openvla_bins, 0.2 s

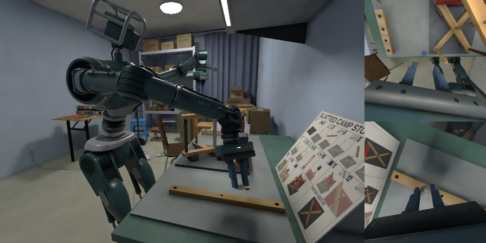R 177 187 536, 13 98 -14, -96 8 -28, 26. L 113 -172 1048, 3 98 20, -53 18 -83, 41. Base. Camera 375, -3 -98 -19

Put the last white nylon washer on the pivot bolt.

126 101 155 127 113 124 1 128 128 128 128 128 128 94 128 128 128
